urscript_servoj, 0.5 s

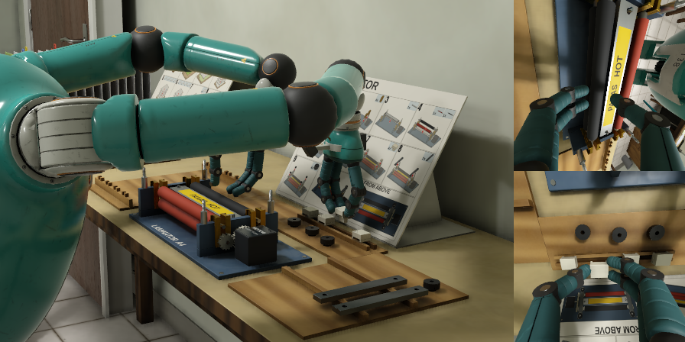R joints 114 52 -74 76 93 -91 -41, 611 -148 865, 1 0 -100, 0 100 0, 22, tips 0 -20 146, 12 18 147, -12 19 146. L joints 125 39 -88 76 -51 97 -115, 458 20 890, -48 0 -88, -87 -5 48, 30, tips 0 24 145, 12 -23 146, -12 -23 146. Torso joints 365. Base. Camera -274 -1378 1308, 48 84 -24, 87 -50 0
servoj([1.9856, 0.9141, -1.2871, 1.3296, 1.6308, -1.5940, -0.7076]) # right
rq_move(211) # right
set_thumb([0.000, -0.020, 0.146]) # right
set_index([0.012, 0.018, 0.147]) # right
set_middle([-0.012, 0.019, 0.146]) # right
servoj([2.1882, 0.6830, -1.5392, 1.3248, -0.8967, 1.6896, -2.0023]) # left
rq_move(194) # left
set_thumb([0.000, 0.024, 0.145]) # left
set_index([0.012, -0.023, 0.146]) # left
set_middle([-0.012, -0.023, 0.146]) # left
set_torso([0.365])
set_base([0.000, 0.000, 0.0000])

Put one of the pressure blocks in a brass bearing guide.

servoj([2.0814, 1.0568, -1.2220, 1.6528, 1.7636, -1.6971, -0.4818]) # right
rq_move(242) # right
set_thumb([0.000, -0.014, 0.144]) # right
set_index([0.012, 0.013, 0.146]) # right
set_middle([-0.012, 0.015, 0.145]) # right
servoj([2.2949, 0.8785, -1.6141, 1.4732, -0.9431, 1.6320, -1.5762]) # left
rq_move(193) # left
set_base([0.000, 0.000, 0.0002])
